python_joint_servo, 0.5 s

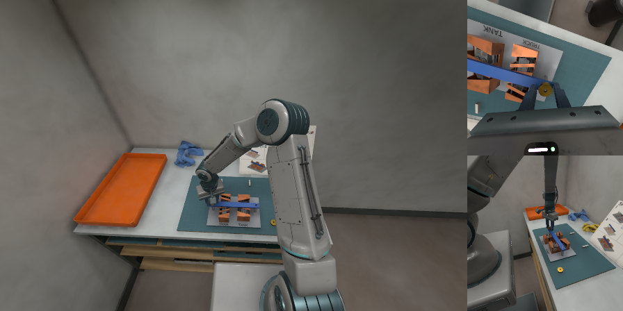R joints -7 43 36 115 -44 36 -129, 432 265 892, 0 0 -100, -37 93 0, 34. Torso joints 578. Base. Camera 6 153 1594, 73 2 -69, 3 -100 0
arm.servo_j([-0.123, 0.756, 0.627, 2.007, -0.761, 0.624, -2.258])
arm.gripper.move(0.034)
torso.move(0.578)
base.move(0.000, 0.000, 0.000)

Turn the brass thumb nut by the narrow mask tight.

arm.servo_j([-0.050, 0.798, 0.726, 2.005, -0.865, 0.676, -2.627])
arm.gripper.move(0.015)
